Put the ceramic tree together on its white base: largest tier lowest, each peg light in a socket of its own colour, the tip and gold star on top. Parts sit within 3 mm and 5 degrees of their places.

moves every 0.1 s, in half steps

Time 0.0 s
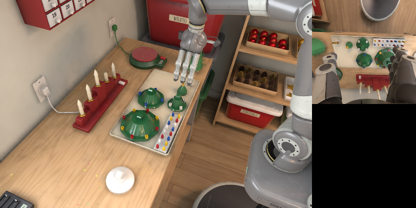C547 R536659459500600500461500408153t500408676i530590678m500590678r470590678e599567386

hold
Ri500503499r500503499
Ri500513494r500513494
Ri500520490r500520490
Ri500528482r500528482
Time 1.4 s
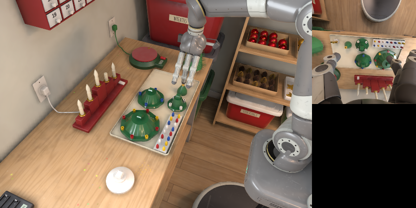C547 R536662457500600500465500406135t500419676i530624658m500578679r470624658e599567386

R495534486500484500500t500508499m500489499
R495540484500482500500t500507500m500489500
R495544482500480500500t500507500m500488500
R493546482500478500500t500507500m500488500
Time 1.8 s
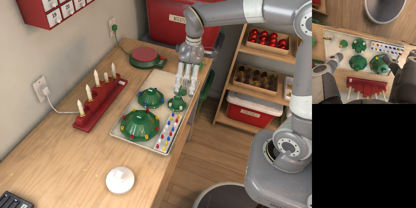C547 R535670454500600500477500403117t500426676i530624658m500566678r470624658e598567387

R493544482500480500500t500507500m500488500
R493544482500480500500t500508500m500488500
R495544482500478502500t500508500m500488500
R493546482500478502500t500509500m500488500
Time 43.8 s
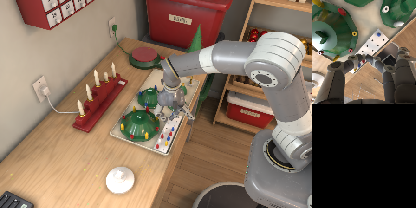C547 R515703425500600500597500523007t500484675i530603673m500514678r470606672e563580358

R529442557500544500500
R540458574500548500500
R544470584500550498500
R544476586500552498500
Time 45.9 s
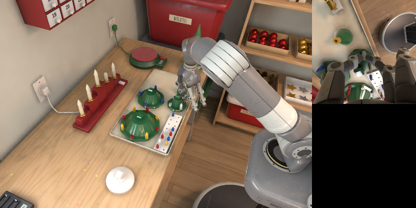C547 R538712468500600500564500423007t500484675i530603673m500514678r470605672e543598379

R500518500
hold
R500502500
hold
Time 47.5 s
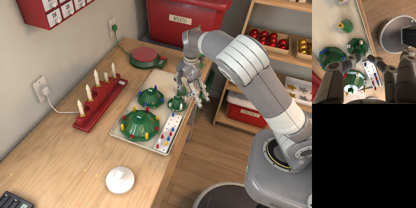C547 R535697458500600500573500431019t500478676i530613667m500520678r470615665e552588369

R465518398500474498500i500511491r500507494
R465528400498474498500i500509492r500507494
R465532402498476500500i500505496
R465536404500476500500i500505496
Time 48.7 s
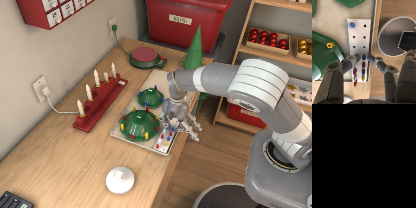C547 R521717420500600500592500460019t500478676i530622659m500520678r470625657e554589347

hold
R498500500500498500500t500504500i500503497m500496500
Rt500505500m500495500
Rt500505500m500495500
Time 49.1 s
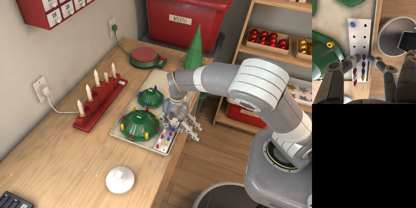C547 R521717419500600500592500461014t500480676i530622660m500517678r470625657e554589347

R502498500t500505500i500503497m500495500
R500486500t500505500m500494500
R500478500t500502499i500503497m500495498
R500484500t500504498i500500499m500491496r500497503
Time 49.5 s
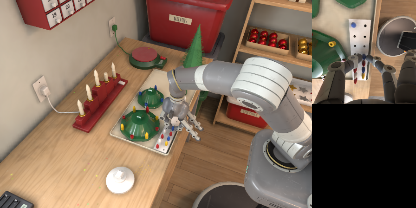C547 R521714419500600500592500461008t500483676i530621660m500515679r470625657e555588347

R500494500t500507496i500496503m500488494r500492507
Rt500507498i500493505m500491497r500491508
Rt500503499i500495504m500499500r500491507
R500502500t500501500m500501501
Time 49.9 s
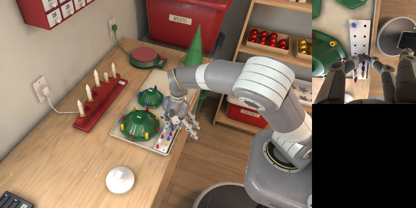C547 R521713420500600500592500461000t500487675i530610669m500508676r470616664e556587347

R500508500i500504497m500499500
R500512500t500501500r500497502
Rt500502500i500502498m500497499r500496503
Ri500501499m500496499r500495503
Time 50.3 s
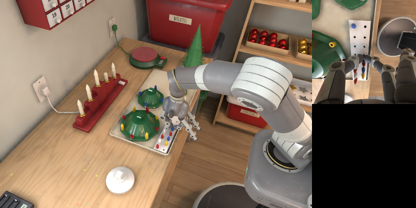C547 R521715420500600500592500461000t500487675i530611668m500509676r470612667e555588347

Rt500503499
Ri500504497r500499501
Rt500502499i500504497m500497499r500499500
R500506496t500501500i500502499m500499500r500500499
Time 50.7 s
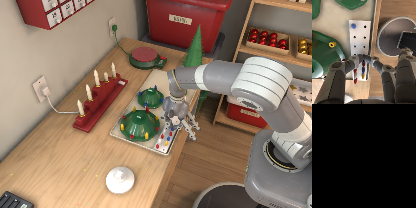C547 R521715420500600500592500461000t500487675i530609670m500509677r470608670e555588347

Rt500499500i500501500m500501500r500499500
R500508496t500497500m500503500r500502499
Rt500496500m500504500r500501500
R498510498t500495500m500505500
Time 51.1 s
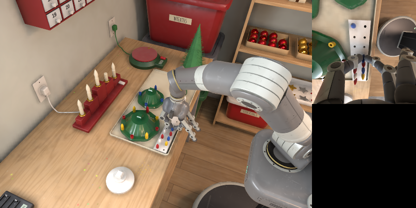C547 R521716420500600500592500461005t500484675i530609670m500512676r470609669e555588347

R500510498t500493500i500508494m500508501r500507495
R500508498t500493501i500507495m500509502r500511492
Rt500494501i500513490m500508502r500513490
Rt500498501m500503501r500509492
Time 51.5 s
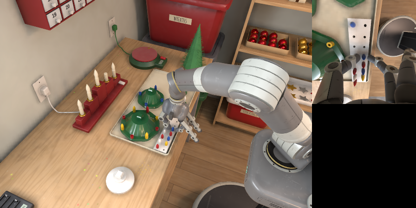C547 R521717419500600500592500461021t500477676i530617664m500521678r470620661e554589347

Ri500509492r500506495
Rt500504500i500506495m500495500r500504497
R500500502t500506500m500495500
Rm500495500
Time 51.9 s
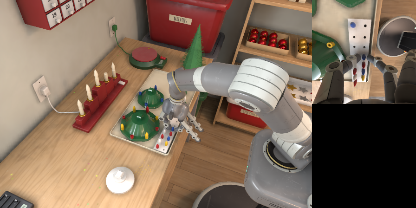C547 R521717420500600500592500461014t500480676i530622659m500517678r470625657e554589347

Rt500506500m500494500
R502496500t500506500m500495500
R502486500t500501500m500499500
R500478500t500503498i500501499m500495497
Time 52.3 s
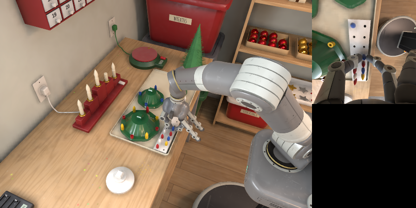C547 R521715420500600500592500461010t500483677i530623658m500516679r470624658e554588347

R500484500t500505497i500497502m500490495r500497503
R500494500t500508496i500493506m500487494r500492507
Ri500491507r500490508
Ri500493505r500491507
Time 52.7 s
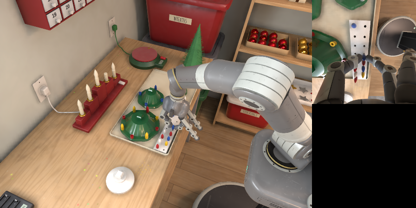C547 R521713420500600500592500461007t500484675i530614666m500514678r470616664e556587347

R500498502i500494504r500492506
R492482508i500493505r500492505
R483464519i500492505r500493505
R464460542
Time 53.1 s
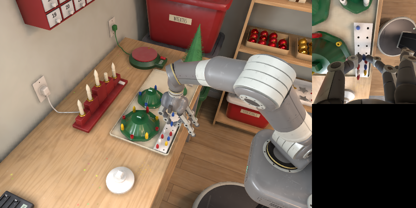C547 R518708423500600500592500461007t500484675i530606671m500514678r470608670e556587348

R447470567i500498501r500495503
R436484579i500498501r500499500
R434490579i500497501r500501499
R436494579r500499500
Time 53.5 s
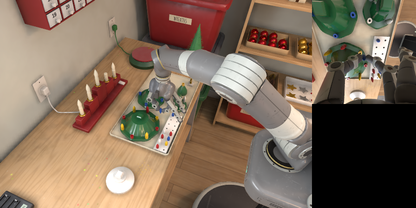C547 R505704440501600499592499461007t500484675i530602673m500514678r470606671e547594358

R434498579i500497502r500496502
R434504579i500495502
R438508573r500495503
R455514554i500498501r500495502
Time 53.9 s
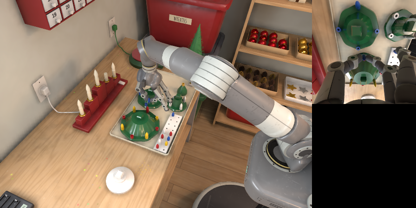C547 R492705455501600499592499461007t500484675i530597675m500514678r470601674e537605373

R472518533i500497501
R487512515
Ri500498501r500497501
hold
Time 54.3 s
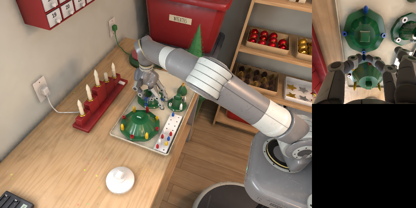C547 R489708459500600500592499461007t500484675i530595676m500514678r470596675e535609377

hold
R500508500
R500516502
R502520500
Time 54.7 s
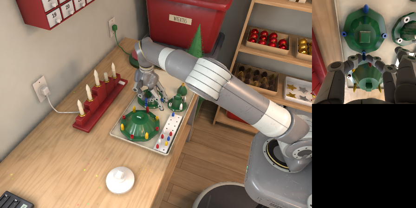C547 R489710459500600500592500461007t500484675i530595676m500514678r470595676e535610377

R500518500
R500516500
R500516500
R500510500
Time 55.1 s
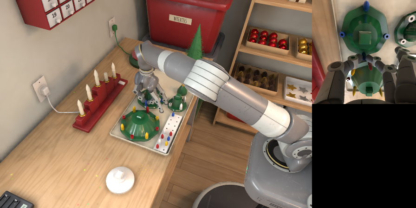C547 R489714459500600500592500461007t500484675i530595676m500514678r470595676e534611378

hold
hold
Rt500505498i500499500m500491497
Rt500502499i500499500m500497499
R500498500t500499500i500501500m500501500
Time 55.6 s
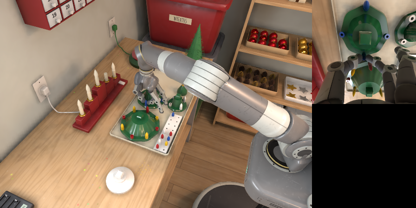C547 R489714459500600500592500461008t500484675i530594677m500514678r470595676e533612378

R500496500t500498500i500501500m500502500
R500484500t500497500m500503500
R502468498t500496500m500503500
R505444482500496500500i500502499r500502499
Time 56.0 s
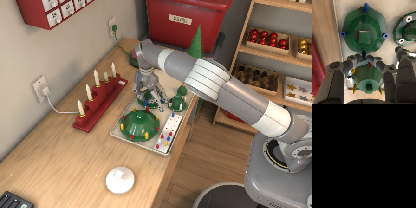C547 R489710459500600500592500461014t500481676i530596676m500517678r470595676e534610377

R510428459500494500500i500515491m500502500r500515492
R517442431500492500500i500517490r500517491
R522468409500492500500t500499500i500516490m500501500r500517490
R523492399500492498500i500516489r500515489
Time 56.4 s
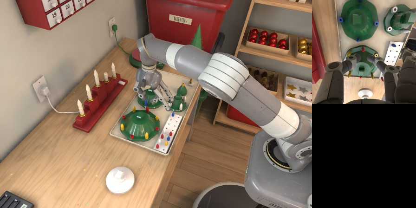C547 R492699445499600500594501466018t500479676i530611668m500519678r470611668e542598365

R523504397500492498500i500513490r500513490
R523512395500492498500r500510492
R525514397500492498500i500504496
R525516397498490498500i500504496
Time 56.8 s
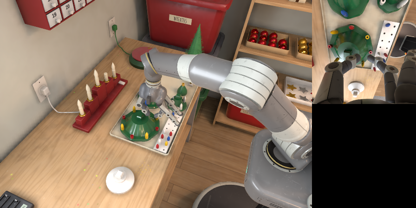C547 R497700422500600501596501472018t500478676i530621661m500520678r470623658e551591349

R525518397498492498500
R523526401500492500500i500503497r500501499
R521536407500492500500i500503497
R515548433500494498500
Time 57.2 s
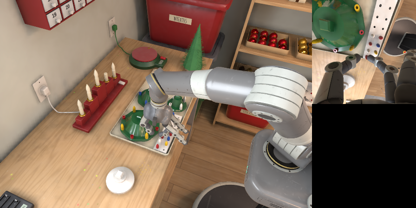C547 R502706400499600501598501478018t500478676i530620661m500520678r470624657e560587337

R508556464498494498500i500503497
R503550486
R502532498i500503497
R502514502i500503497
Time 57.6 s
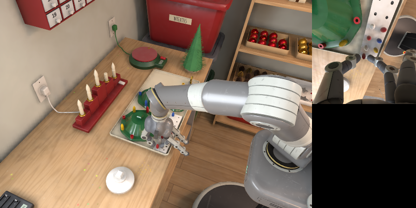C547 R503716395500600500598500481018t500478676i530619662m500520678r470624657e557590335

R500504502i500503497
Ri500503497
hold
Rt500504500i500508493m500496500
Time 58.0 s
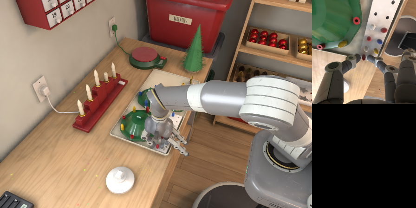C547 R503717396500600500598500481018t500478676i530616665m500520678r470624657e556591336

R500500498t500505500m500495500
Rm500495500
Rt500505500m500495500
R500498500t500505500m500498500
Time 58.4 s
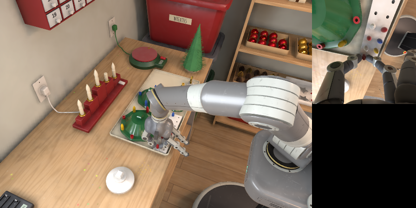C547 R503717395500600500598500481010t500483676i530621660m500515679r470624657e557591335

R500486500t500502499m500496498r500499501
R500478500t500504498i500501499m500491496r500495505
R500484500t500506497i500496503m500487494r500493506
Ri500492506r500493506
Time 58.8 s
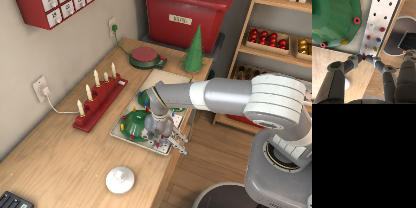C547 R503714395500600500598500481008t500483676i530617664m500514678r470620661e558589335

Rt500507497i500492506r500492506
Ri500495503r500492506
R498496502i500499501r500492506
R484482507500498500500r500492505
